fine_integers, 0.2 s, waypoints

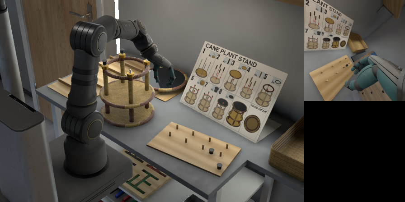R 454 19 265, 0 1 -100, 37 -93 -1, 30, tips 13 18 105, 18 61 106, 3 61 106. Base. Camera -543 -833 1005, 62 57 -53, 68 -74 1
45411,1923,26458,-30717,-5861,-53,3008,1252,1821,10478,1777,6090,10585,349,6089,10564,0,0,0

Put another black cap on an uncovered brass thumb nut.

46928,-6571,22796,-31357,-1804,-49,3013,1265,1820,10480,1751,6136,10565,346,6069,10558,4,-6,0
